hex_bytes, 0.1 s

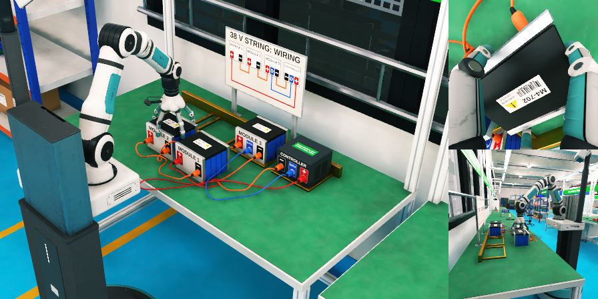R -199 1292 2162, 1 100 0, 70 -1 71, 145, tips 0 -83 148, 90 -23 144, 41 69 147, -39 68 148, -82 -24 147. Base. Camera 1394, 0 54 84, 100 -1 0

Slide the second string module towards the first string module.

7F080A7748008008002EF80078D7E88D97DF7D38688E17F87AF8D37F373F7D87DF800800800
